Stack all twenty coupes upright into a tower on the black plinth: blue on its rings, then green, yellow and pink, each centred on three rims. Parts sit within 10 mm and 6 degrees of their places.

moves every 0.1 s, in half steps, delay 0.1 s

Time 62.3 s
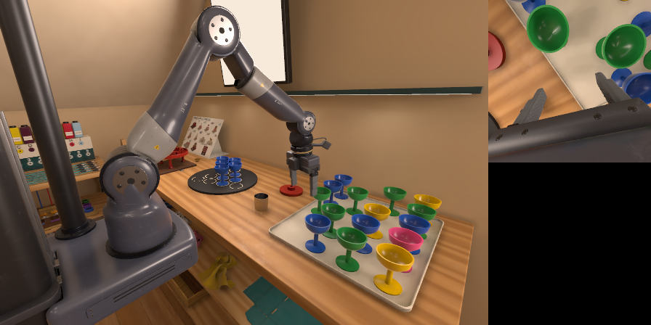C517 R551578418511599506542501409088e483465389

R577502419501524494500
R577502417500522496500
R577502417500522496500
R577502417500520496500
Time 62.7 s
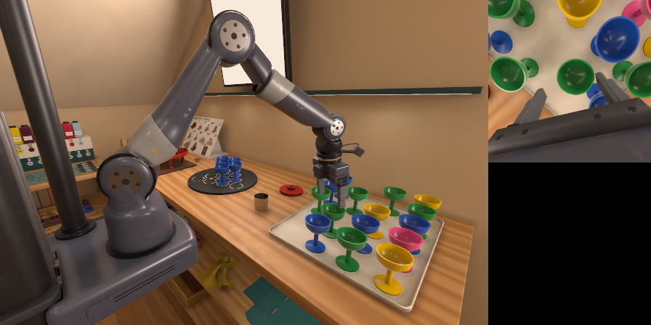C517 R568579401515599505525501403088e491470382

R572502423500516496500
R559500438498512498500
R541500454498508498500
R521500476500504498500
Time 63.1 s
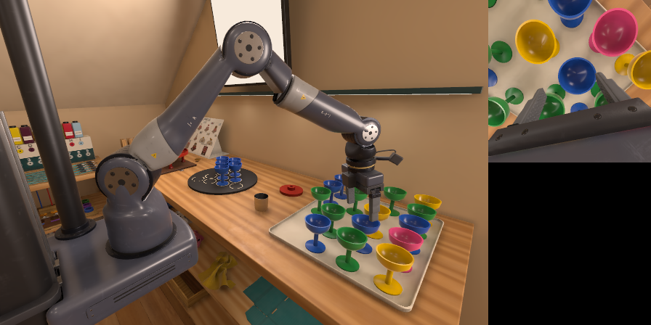C517 R582579386517599503514500401088e500476375

hold
hold
hold
R498498500
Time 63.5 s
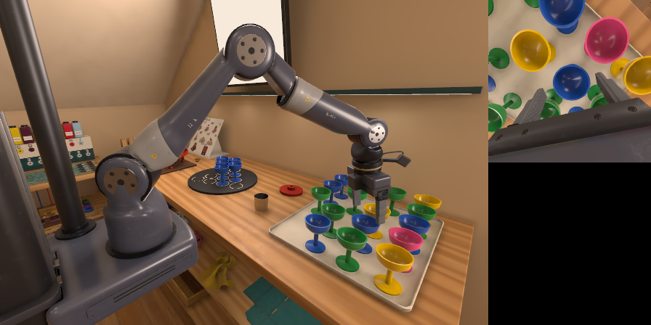C517 R584580384517598503513500401088e501478374

hold
R498498502
R496498502
hold
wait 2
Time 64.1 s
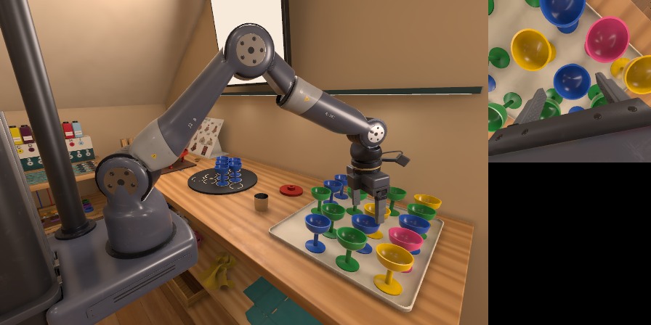C517 R584579384517598503513500401088e501478374

R500516498
R500532496498502500500
R500538496
R498532498500500500497
R498522498
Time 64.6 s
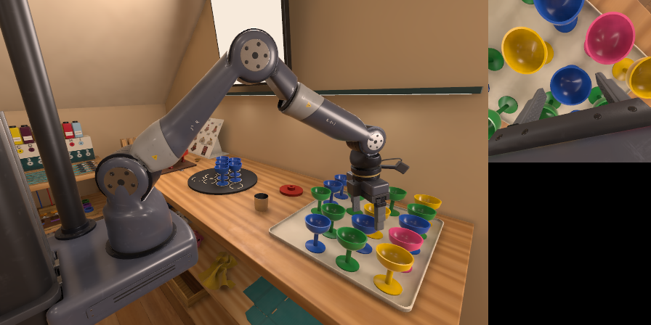C517 R584585383517598502512499401088e503480374

R498510498
R498502500
hold
hold
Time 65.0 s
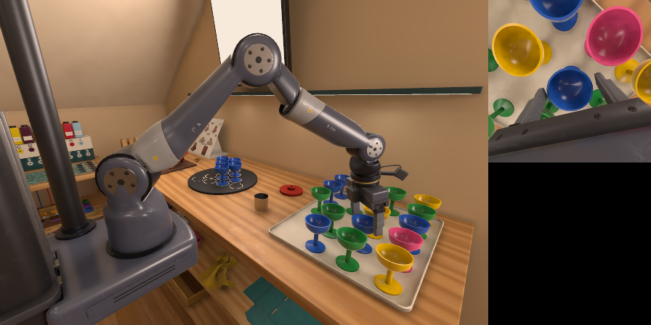C517 R584588383517598502513500401085e505482374

R498498500500500500481
hold
R498500500
hold
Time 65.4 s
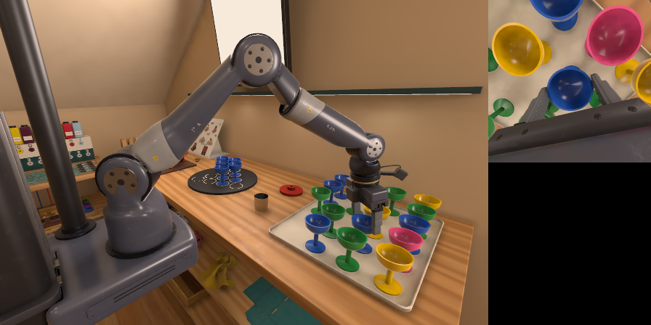C517 R584588383517599502513500401071e505482374

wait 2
R498476498500500500493
R498450498500500500504
R500420500
R498402502
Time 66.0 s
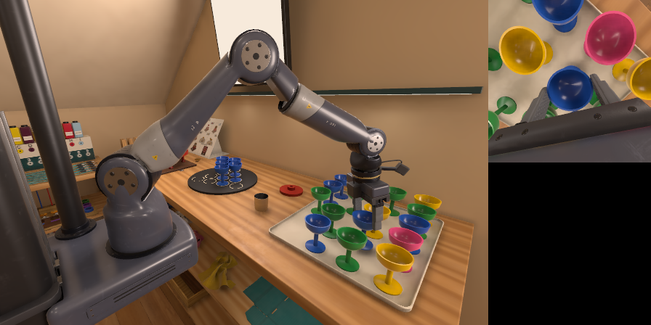C517 R584583383517598502513500401070e503479374

R489394509
R478402520
R457436544
R437470566
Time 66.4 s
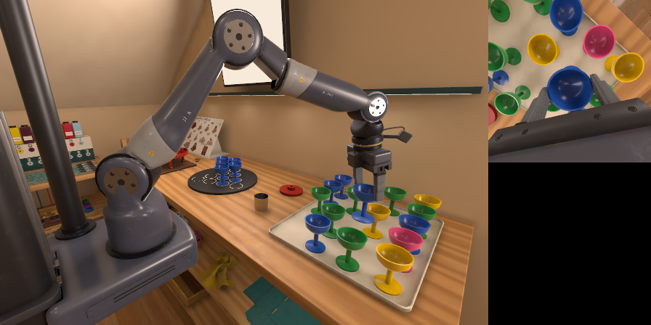C517 R582562386517598502513500401070e494471374

R426490579500498500500
R426494579
R425496581
R425496581
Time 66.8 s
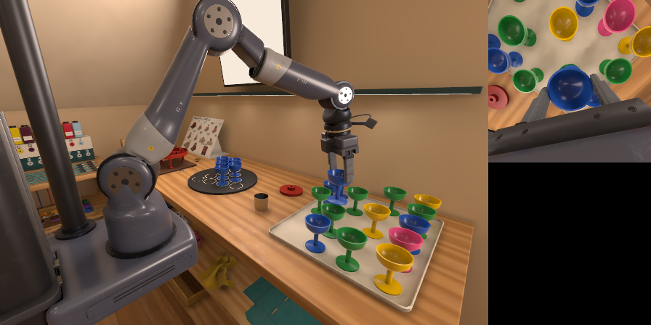C517 R566558404518598502514499401070e481462381

R426496579502498500500
R426496577
R426496579
R426496579500498502500
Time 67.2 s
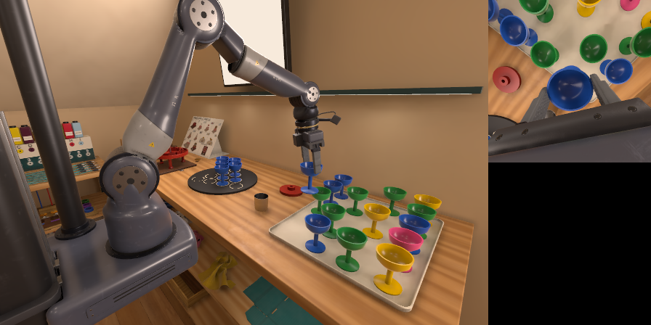C517 R552558419518598502514500401070e474459385

R426496579
R426496579502498500500
R428496579502498500500
R426496579
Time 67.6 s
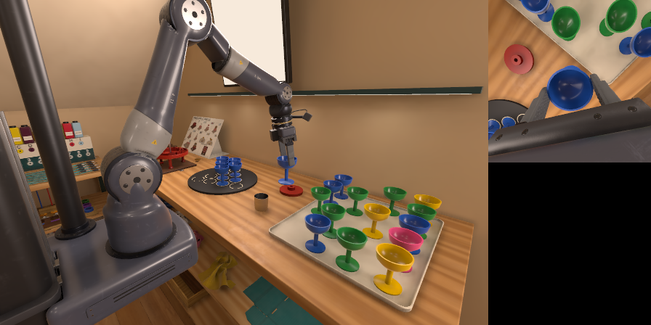C517 R535557437517598502515500401070e466457390

R428494577500498500500
R428494577
R428496577502498500500
R428496579
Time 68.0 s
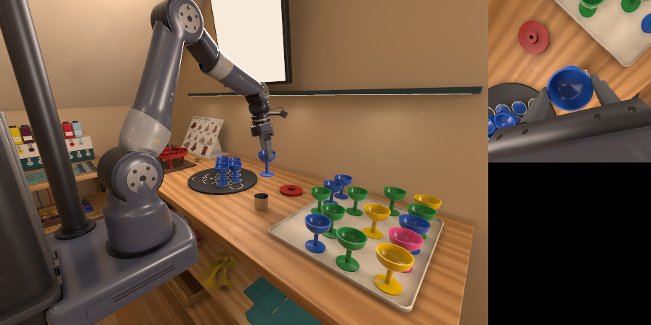C517 R519556455518598502516499401070e460457397

R426496579502498502500
R426498579500496502500
R426496579
R428496579
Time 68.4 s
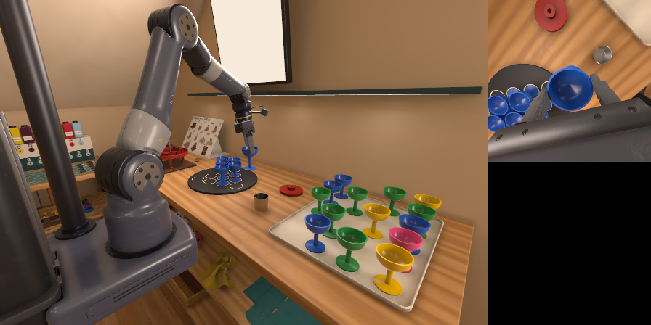C517 R503556472517598503518500402070e456459404

R428494577502498500500
R428496577
R428496577
R428496579502498500500
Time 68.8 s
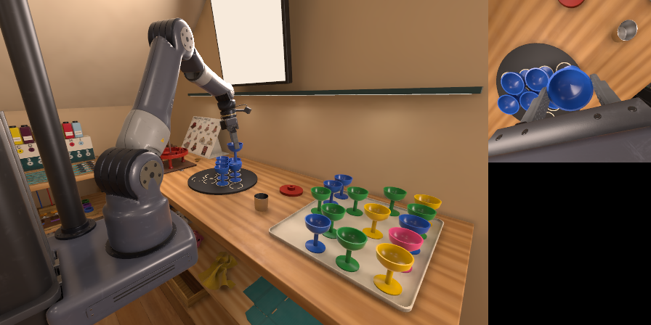C517 R487555490517598503519499402070e451463414

R428494577
R428494579
R428496577
R428496577500498500500
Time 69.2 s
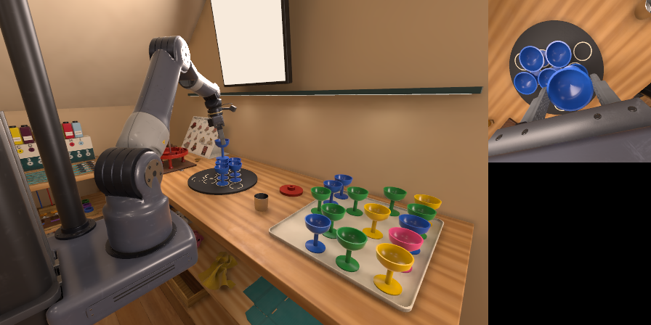C517 R471554508517598503520500402070e445471426

R428496577
R430504573
R444536559
R464570539
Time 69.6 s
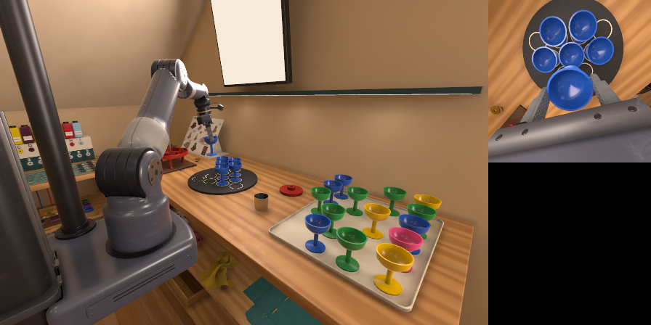C517 R453555527517598503521499402070e438488442

R484592518
R496594504
R500580498
R500558496
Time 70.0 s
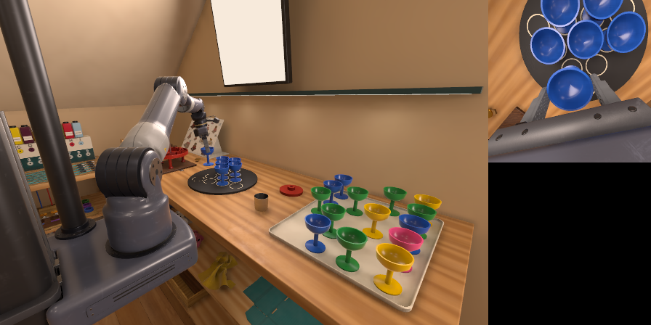C517 R450575531517598503521499402070e437496447

R500528496
R500508496
hold
hold
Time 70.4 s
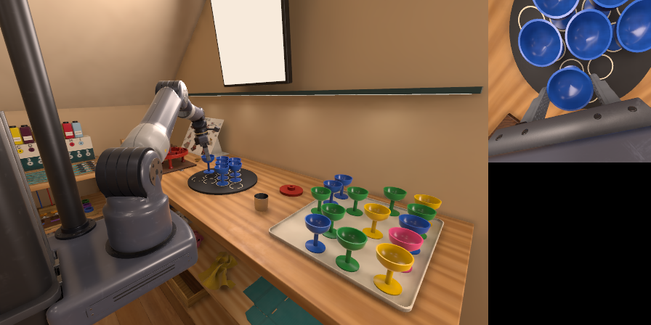C517 R450581531517598503521499402070e437498447

hold
hold
R500496496
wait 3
R506508497
R512518497
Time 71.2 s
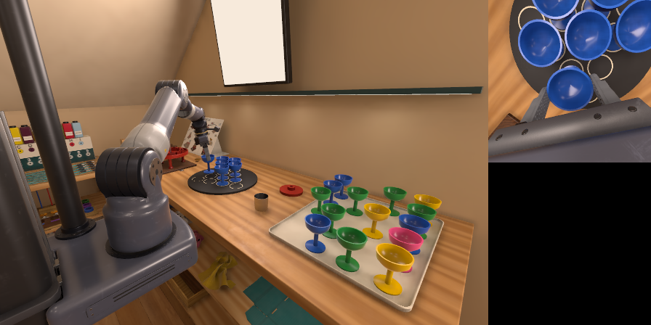C517 R450581530517598503521500402070e437497447

R512524497
R506520497
R502514498502498500500
R500506498502498500514
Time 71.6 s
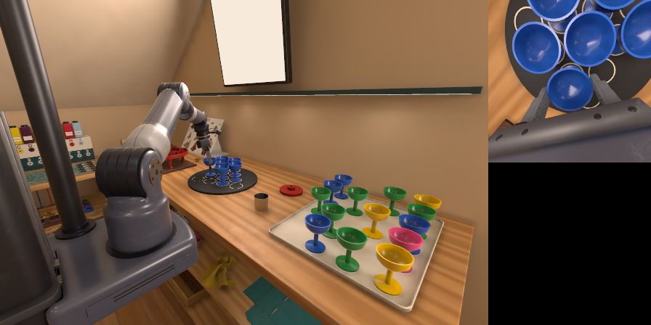C517 R452586530517598503521499402070e438499448

R500502496
hold
hold
hold
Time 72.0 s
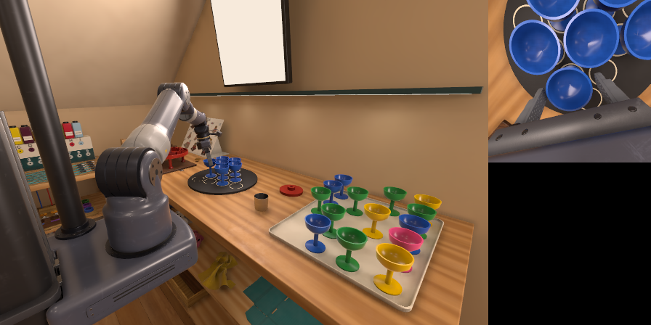C517 R452587530517598504522500402084e438499448

hold
R500474496
R505452490
R522444466500502502500
R540452438498502502503
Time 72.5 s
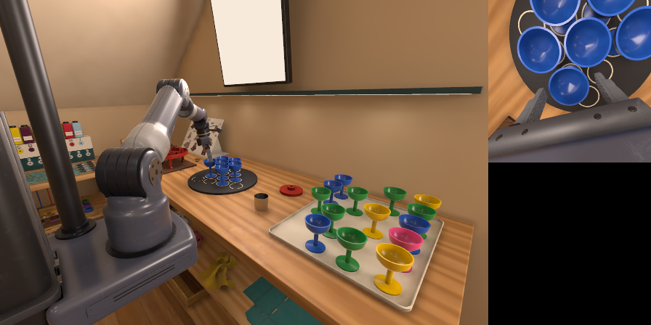C517 R453581529517598504522500402084e438496447

R552466419500500502500
R557484411
R559496412498500502500
R559500412498500504500
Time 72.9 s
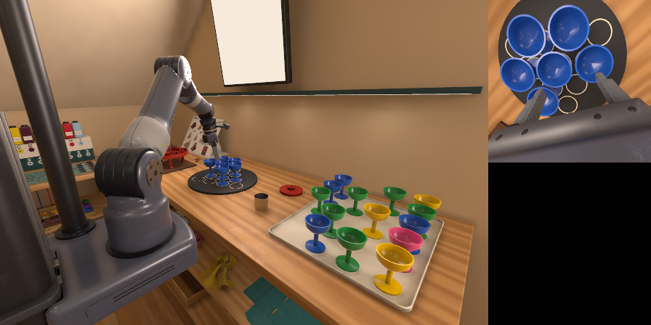C517 R466575510515599504521500402087e445478433

R557502411
R557500409500500502500
R557500411498500504500
R559502410
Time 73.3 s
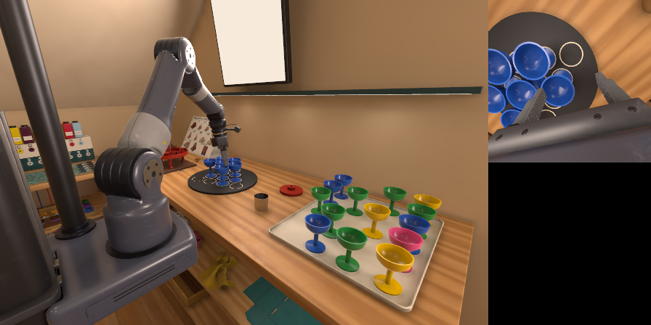C517 R477576493513599503521500402087e449471424

R559502412498500502500
R557502411500500504500
R557502409500500504500
R559502410498500504500
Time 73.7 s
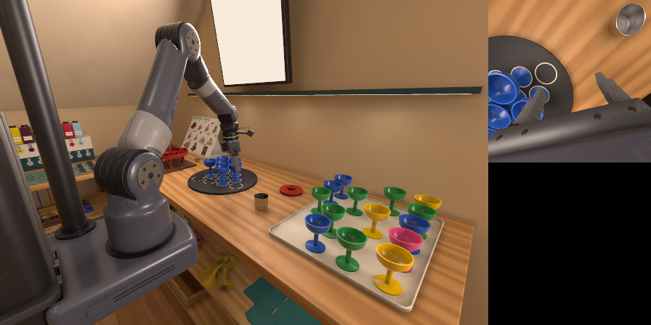C517 R490576474510599503521501402087e455464414

R559502412
R559502412498500502500
R557502411498500504500
R557502411
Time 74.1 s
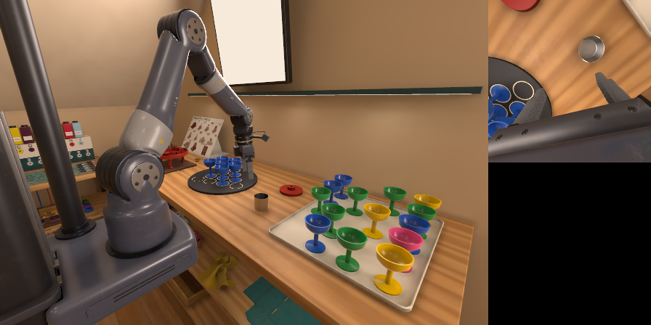C517 R503577455508600502522500402087e461461405

R557502411500500504500
R557502411
R559502412498502502500
R557502413498502504500
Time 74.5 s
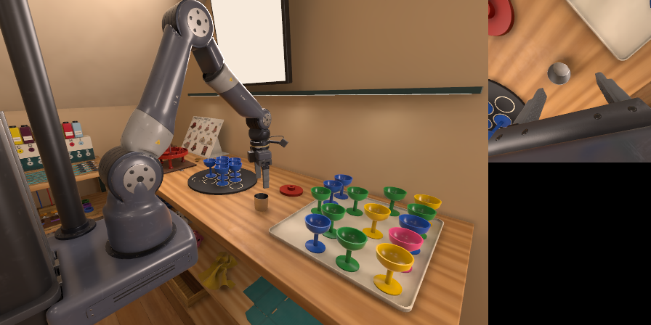C517 R518578433505600502521500402087e468459394

R557502411498500504500
R559502412
R557502411498500502500
R557502413
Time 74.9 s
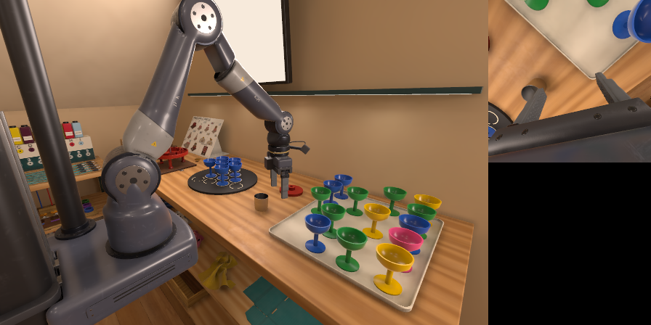C517 R529578416503600501521500402087e473460388

R559502414498500502500
R557502411
R557502413500500502500
R555502417500500502500
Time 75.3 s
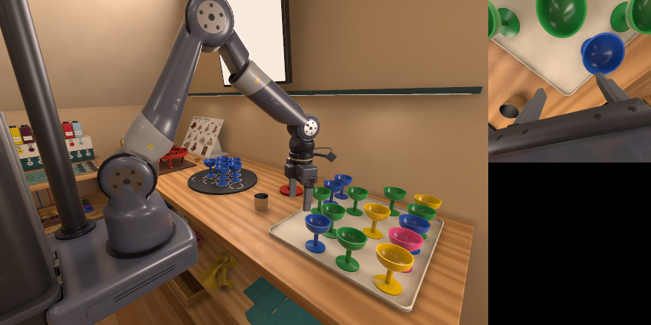C517 R542579397501600500521500402087e480462381

R545502432
R531500453498500500500
R515500475
hold
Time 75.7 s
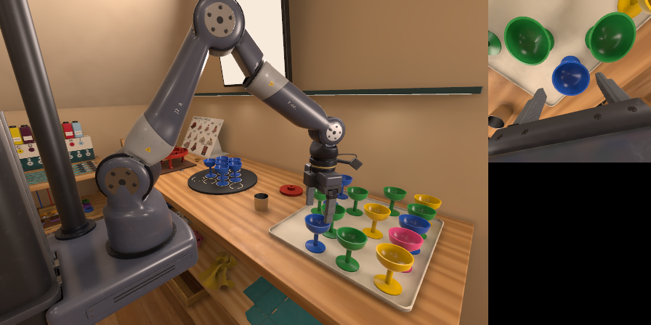C517 R551580384500600500521500402087e487465374

hold
hold
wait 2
R498500502
hold
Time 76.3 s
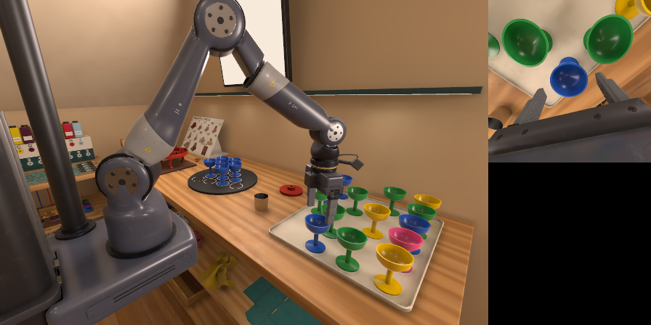C517 R551580384500600500521500402087e487465374

hold
hold
R494516499
R490532499
R492536497
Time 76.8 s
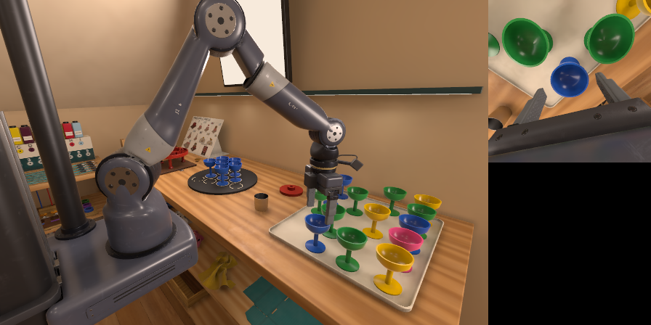C517 R550581385500600500521500402087e488466375

R496530498500500500497
R496522500
R498510500
hold
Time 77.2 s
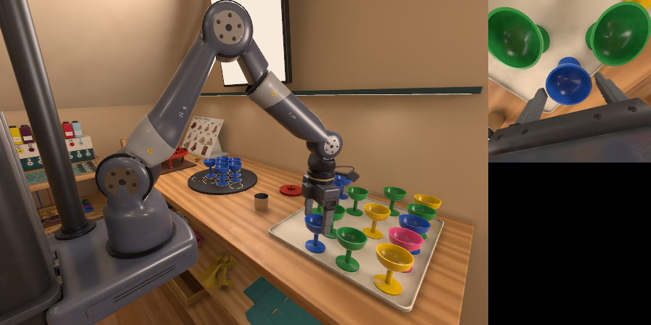C517 R549588384500600500521500402084e491468375

hold
R498500500500500500481
hold
hold
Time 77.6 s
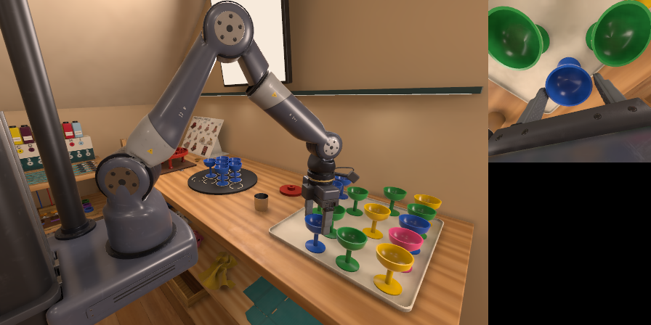C517 R549588384500600500521500402076e491468375

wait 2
R500500500500500500493
R500500498500500500504
hold
R498500500
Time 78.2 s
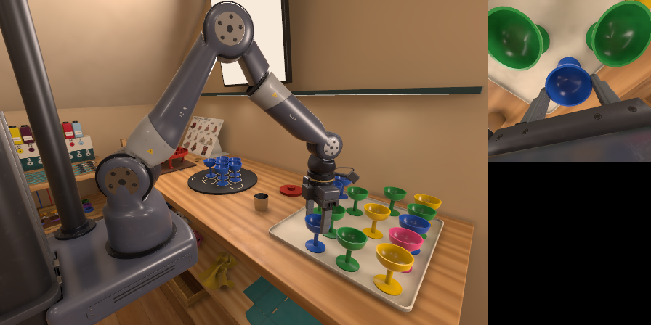C517 R549588384500600500521500402071e491468375

hold
R498500500
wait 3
R498478500
R496452502
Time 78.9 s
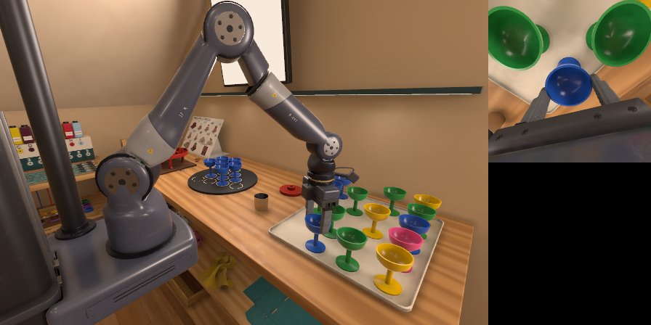C517 R549588384500600500521500402071e491468375

R487424513
R477410526502498500500
R461416546
R448436561500496500500
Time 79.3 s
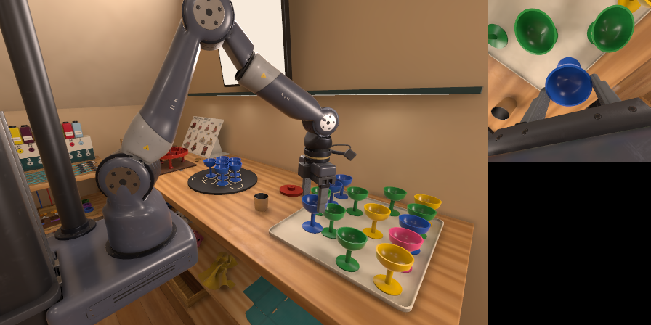C517 R544570390500600501522501403071e478460376

R440456574500494500500
R436472580500494500500
R433482582500494500500
R433484584502494500500
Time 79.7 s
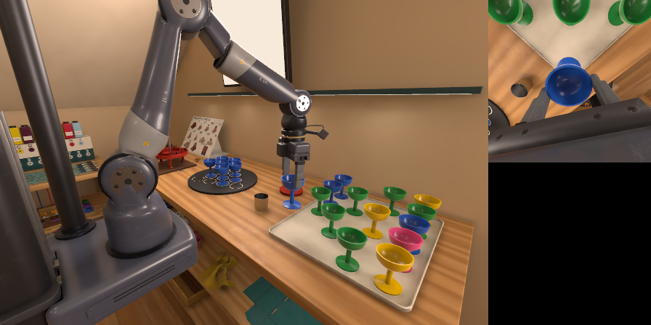C517 R532563405501600500526499403071e469456379

R433486584502492502500
R433486584502492502500
R433486584500492500500
R433486584500490500500
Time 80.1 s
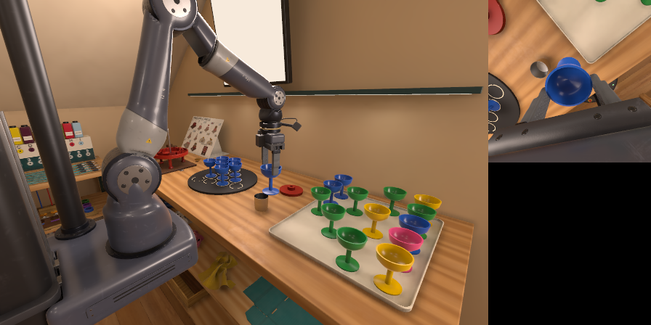C517 R518560424500600500531500405071e461453383

R433486584502490500500
R435486582502492500500
R433486584502492502500
R433486584502490502500
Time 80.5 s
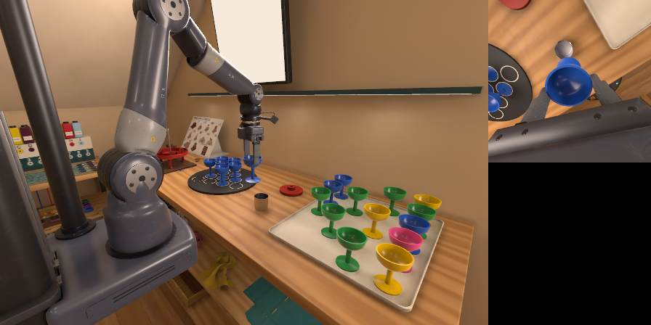C517 R503557442501600500538500407071e455453388

R435486582502490500500
R435486582500490500500
R433486584500490500500
R433486584502492502500
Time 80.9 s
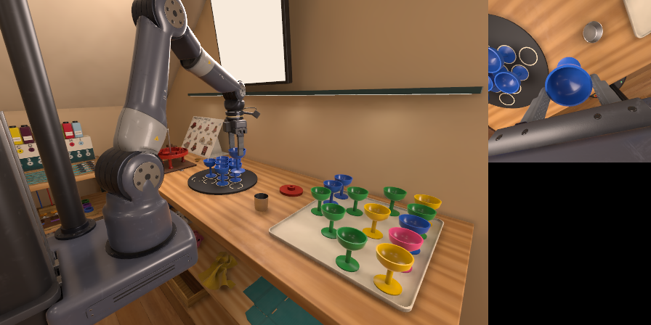C517 R487554463501600499545499411071e451455397

R433486584502492502500
R435486582502492500500
R435486582502492500500
R435484582502492500500
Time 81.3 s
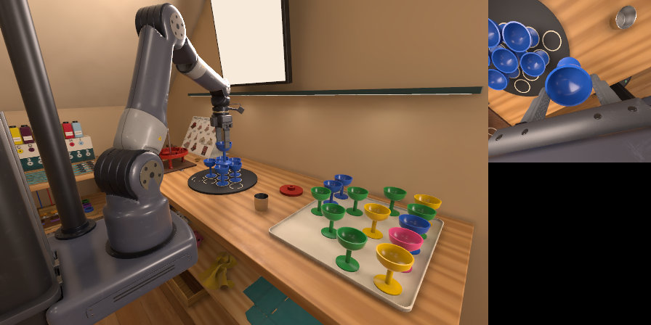C517 R474551479500600500550500413071e448457404

R433488582500492500500
R433494582500494502500
R436512580502496502500
R442532573502496500500
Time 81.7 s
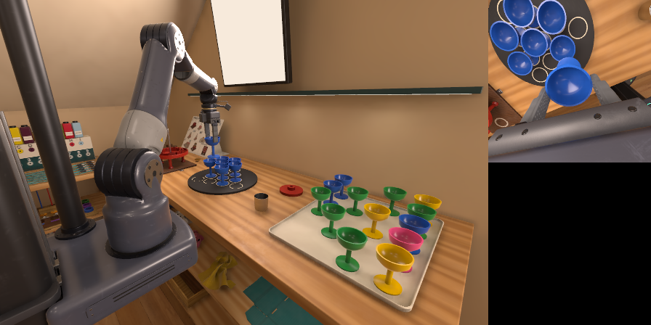C517 R459550498500600500554500416071e444464416

R456560556502496500500
R470584539
R484598518502498500500
R496600504
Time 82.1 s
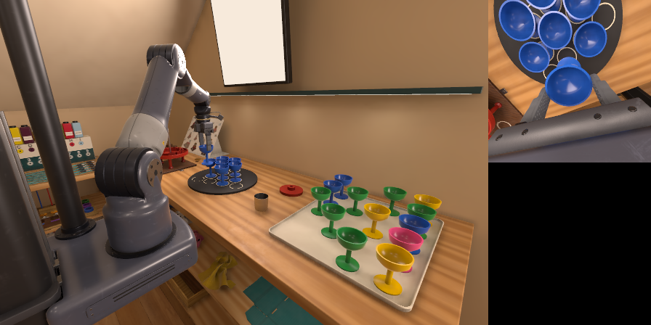C517 R450565509500600500556500417071e441474429

R500582498
R500556498
R500528496
hold
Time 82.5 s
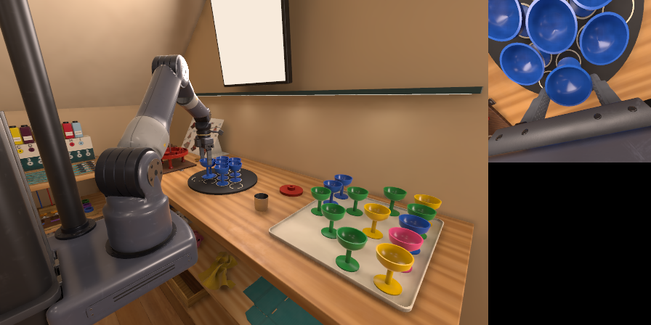C517 R450581509500600500557500418071e442480435

hold
R500498498
R500500498
R504508500498500502500
R508516503
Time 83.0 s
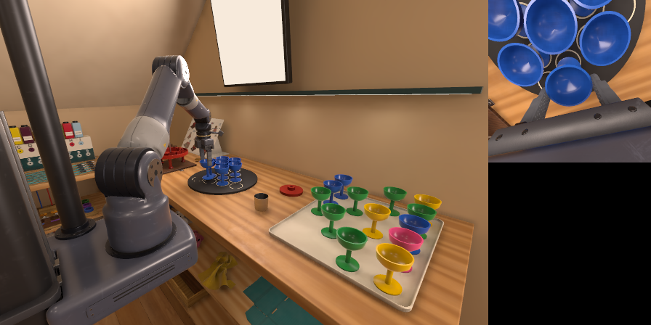C517 R450582509500600500557500418071e442480436

R508520503498500502500
R504516500
R502512498
R500506498500500500510
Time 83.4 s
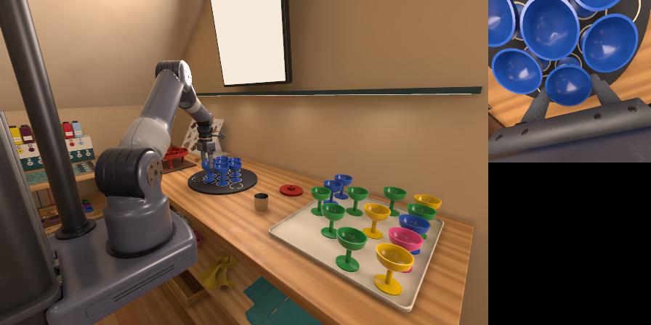C517 R451586510499600499557500418071e443484438

R500500498500500500508
R500498498
hold
hold
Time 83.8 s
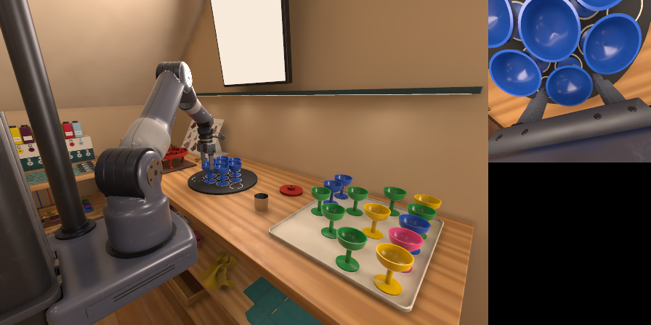C517 R451587510499600498557499418079e443484439

hold
hold
hold
R501498494
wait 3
R504474496502500498500
R513452493504500496500
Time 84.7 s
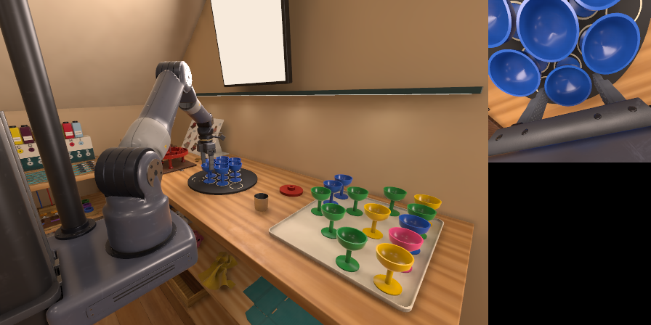C517 R451587510499600499557499418079e443484438

R540448480504496496500
R572458467502492496508
R593470457502490496500
R597484454502488496500
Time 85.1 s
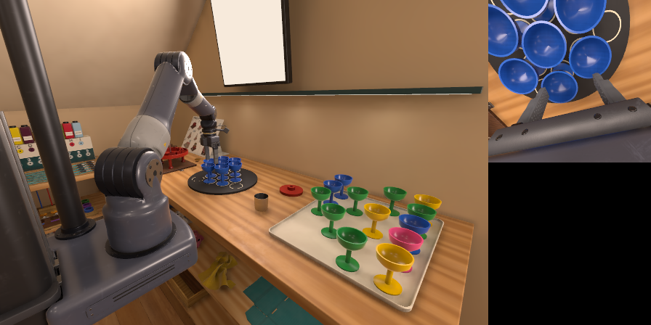C517 R460577506501600501559500419080e446477432

R599494454505486494500
R599500454505484494500
R597502454505484494500
R599502454505484492500
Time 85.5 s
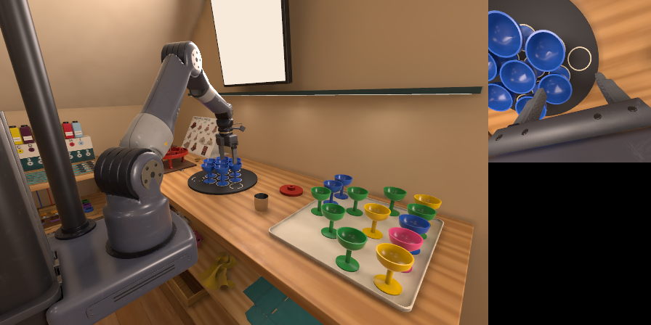C517 R482575497504600505567501426087e455473425

R599502454507482493500
R599502454507480495500
R599502454507480495500
R597502456507482493500
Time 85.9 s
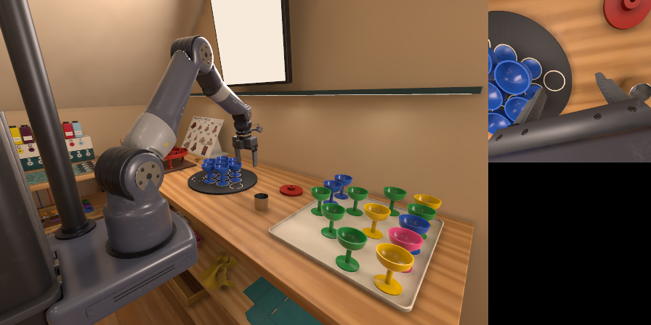C517 R506576486508599511578501437087e467471418

R597502454507482493500
R597502456507480495500
R599502456509480495500
R597502456509482495500
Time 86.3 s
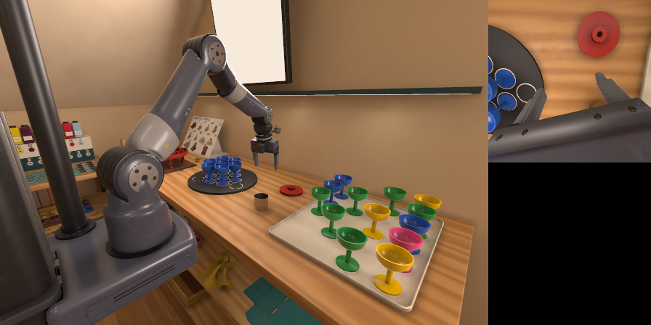C517 R525577478510598517585500448087e474472414

R595500453509482495500
R595502453508482497500
R597502456506482497500
R597502456506484497500
